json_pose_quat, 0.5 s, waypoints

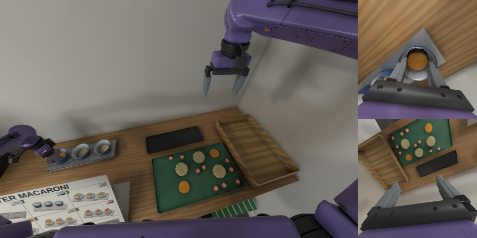R 468 -160 1278, 0 0 -100, 0 100 0, 94. L 438 675 881, -1 0 -100, 61 79 -1, 53. Base. Head -2 49. Camera 128 -3 1529, 65 -3 -76, -4 -100 0
{"right": {"position": [0.468, -0.160, 1.278], "rotation": [0.000, -0.001, 1.000, 0.000], "gripper": 0.094}, "left": {"position": [0.438, 0.675, 0.881], "rotation": [0.004, -0.321, -0.947, 0.002], "gripper": 0.053}, "base": [0.000, 0.000, 0.000], "head": [-0.039, 0.860]}

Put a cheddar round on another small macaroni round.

{"right": {"position": [0.467, -0.160, 1.278]}, "left": {"position": [0.437, 0.610, 0.949], "rotation": [0.004, -0.321, -0.947, 0.003], "gripper": 0.058}}
